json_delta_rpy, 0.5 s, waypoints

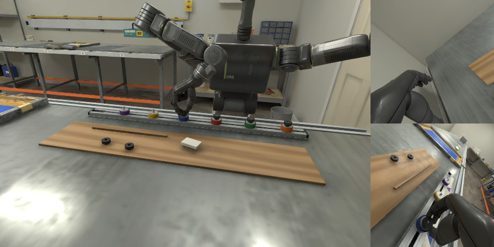R 467 -200 45, -1 0 -100, 13 -99 0, 9, tips 7 35 122, 24 62 126, 6 56 123, -10 41 57, -21 40 52. L 503 382 334, 0 0 -100, -100 0 0, 96, tips 15 12 123, 21 -106 124, 4 -106 125, -13 -107 122, -28 -104 102. Base. Camera 1186 -50 337, -89 -18 -42, -20 98 2

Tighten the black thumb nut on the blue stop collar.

{"right": {"position": {"x": 4.9, "y": 0.9, "z": 0.9}, "rotation": {"roll": 0.3, "pitch": -0.5, "yaw": -16.8}, "grip": 0.00, "thumb": {"thumb_x": 10.3, "thumb_y": 26.2, "thumb_z": -10.0}, "index": {"index_x": -3.0, "index_y": -18.1, "index_z": -6.2}, "middle": {"middle_x": -0.6, "middle_y": -10.3, "middle_z": -4.0}, "ring": {"ring_x": -1.0, "ring_y": 0.8, "ring_z": -0.6}, "little": {"little_x": 0.0, "little_y": 0.9, "little_z": -0.7}}, "left": {"position": {"x": 1.0, "y": 0.4, "z": -1.0}, "rotation": {"roll": 0.0, "pitch": 0.1, "yaw": 0.0}}, "base": {"forward": 0.2, "left": 0.0, "turn_left": 0.0}}
